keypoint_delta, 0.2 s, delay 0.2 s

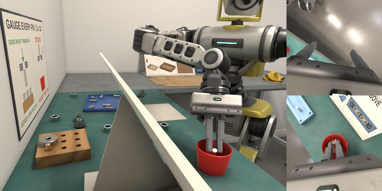R 170 237 415, -7 87 -49, -99 0 15, 10. L 505 136 316, 0 100 0, 71 0 -70, 110. Base. Camera 1096, 1 28 96, 100 -3 0

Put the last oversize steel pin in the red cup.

R500509500490500502510500498 L500500500 B500500500
